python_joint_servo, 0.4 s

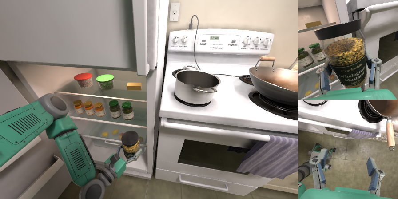R joints 158 60 64 121 -63 -95 51, 370 -330 1172, 34 -5 -94, 8 -99 8, 99. L joints 75 35 33 130 -48 102 125, 391 197 754, 96 -26 -8, -26 -97 0, 80. Torso joints 234. Base. Head 17 36. Camera 126 30 1254, 77 24 -59, 30 -95 0
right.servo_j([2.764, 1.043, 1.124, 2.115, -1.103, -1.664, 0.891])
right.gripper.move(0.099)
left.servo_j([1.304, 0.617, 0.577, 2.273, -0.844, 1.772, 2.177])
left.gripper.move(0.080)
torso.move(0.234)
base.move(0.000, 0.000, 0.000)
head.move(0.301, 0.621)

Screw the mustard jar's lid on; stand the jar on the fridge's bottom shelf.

right.servo_j([2.765, 1.060, 1.121, 2.118, -1.108, -1.668, 0.882])
left.servo_j([1.304, 0.610, 0.584, 2.279, -0.837, 1.779, 2.164])
left.gripper.move(0.071)
base.move(0.015, 0.046, -0.024)
head.move(0.304, 0.618)
